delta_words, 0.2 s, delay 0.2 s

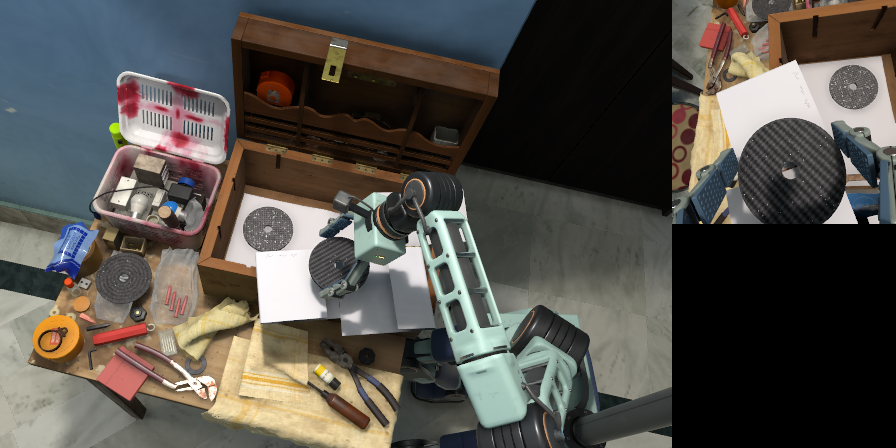R 97 1002 424, -44 90 -2, -1 2 100, 105. Camera 1240, 10 89 44, 99 -11 0

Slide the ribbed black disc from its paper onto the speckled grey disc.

R left 62 down 1 away 81 cw 9 tipleft 1 close 10
